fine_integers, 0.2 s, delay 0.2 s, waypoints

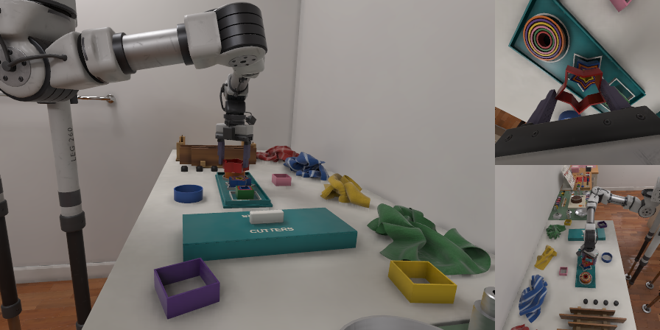R 480 433 89, 0 0 -100, 98 -21 0, 78. Base. Camera 727 -426 272, -22 95 -21, 97 23 4
48045,43287,8949,24478,19680,-49,7796,0,0,0

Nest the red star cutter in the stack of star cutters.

49647,43468,7149,24568,19614,25,7499,8,28,1
